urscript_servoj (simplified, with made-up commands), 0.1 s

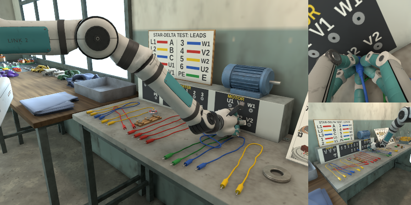R joints 10 81 56 132 37 32, 940 -43 40, 91 29 -30, -29 -10 -95, 14, tips 0 -16 145, 14 -4 145, 8 11 145, -8 11 144, -14 -5 144. Torso joints 701. Camera 290 -668 403, 40 86 -31, 91 -42 -1
servoj([0.1776, 1.4096, 0.9783, 2.3091, 0.6516, 0.5545])
rq_move(233)
set_thumb([0.000, -0.016, 0.145])
set_index([0.014, -0.004, 0.145])
set_middle([0.008, 0.011, 0.145])
set_ring([-0.008, 0.011, 0.144])
set_little([-0.014, -0.005, 0.144])
set_torso([0.701])

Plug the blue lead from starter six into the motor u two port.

servoj([0.2051, 1.3082, 1.1540, 2.3121, 0.7093, 0.4798])
rq_move(200)
set_thumb([0.000, -0.025, 0.147])
set_index([0.023, -0.008, 0.147])
set_middle([0.015, 0.020, 0.147])
set_ring([-0.014, 0.020, 0.147])
set_little([-0.023, -0.008, 0.146])
